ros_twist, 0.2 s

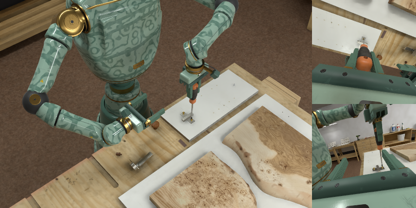R 394 -127 1062, 0 99 10, 100 0 1, 96. L 467 16 1088, 2 0 -100, 8 -100 0, 31. Base. Camera 1263 -820 2274, -52 43 -74, 64 76 -1

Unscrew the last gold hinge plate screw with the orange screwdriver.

right_twist: {linear: {x: 0.000, y: 0.000, z: 0.000}, angular: {x: 0.00, y: 0.00, z: 0.00}}
right_gripper: {position: 0.096}
left_twist: {linear: {x: -0.001, y: -0.004, z: 0.000}, angular: {x: 0.02, y: -0.01, z: -1.92}}
left_gripper: {position: 0.022}
cmd_vel: {linear: {x: 0.000, y: 0.000}, angular: {z: 0.00}}
